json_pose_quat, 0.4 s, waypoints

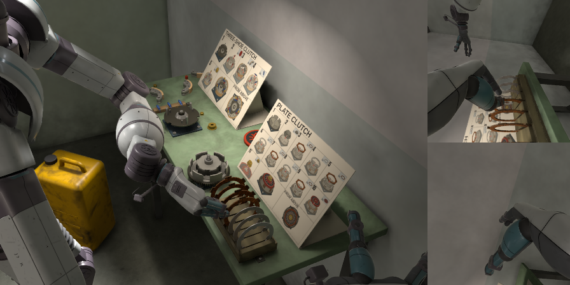R 700 -599 1232, 66 74 11, 74 -62 -24, 119, tips 21 -14 152, 30 130 154, 6 130 155. L 507 -198 955, 80 2 -60, -21 94 -26, 0, tips 21 -44 154, 24 -72 155, 8 -54 92. Camera 264 -1004 1827, 21 77 -61, 96 -26 0
{"right": {"position": [0.700, -0.599, 1.232], "rotation": [0.386, -0.638, -0.198, -0.636], "gripper": 0.119, "thumb": [0.021, -0.014, 0.152], "index": [0.030, 0.130, 0.154], "middle": [0.006, 0.130, 0.155]}, "left": {"position": [0.507, -0.198, 0.955], "rotation": [0.442, -0.153, 0.881, -0.068], "gripper": 0.000, "thumb": [0.021, -0.044, 0.154], "index": [0.024, -0.072, 0.155], "middle": [0.008, -0.054, 0.092]}}

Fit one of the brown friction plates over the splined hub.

{"right": {"position": [0.700, -0.599, 1.231]}, "left": {"position": [0.525, -0.196, 0.946], "rotation": [0.445, -0.153, 0.880, -0.070], "thumb": [0.021, -0.043, 0.154], "index": [0.024, -0.073, 0.155], "middle": [0.008, -0.054, 0.093]}}
